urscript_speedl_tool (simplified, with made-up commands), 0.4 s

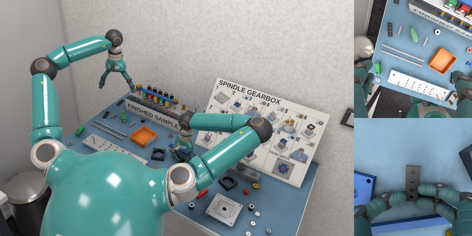R 92 1014 975, 0 100 0, -77 0 63, 15, tips 0 -18 129, 12 15 130, -12 13 131. L -220 773 1188, 0 100 0, 98 0 -20, 126, tips 0 75 145, 12 -74 147, -12 -74 147. Base. Camera 1014, 4 62 79, 100 -7 0

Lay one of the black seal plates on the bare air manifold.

right: speedl(in_tool([0.003, 0.004, -0.063, 0.00, 0.00, 0.00]), a=5)
right: rq_move(255)
right: set_thumb([0.000, 0.000, 0.000])
right: set_index([0.000, 0.000, 0.000])
right: set_middle([0.000, 0.000, 0.000])
left: speedl(in_tool([0.000, 0.000, 0.000, 0.00, 0.00, 0.00]), a=5)
left: rq_move(0)
left: set_thumb([0.000, 0.000, 0.000])
left: set_index([0.000, 0.000, 0.000])
left: set_middle([0.000, 0.000, 0.000])
set_base([0.000, 0.000, 0.000])
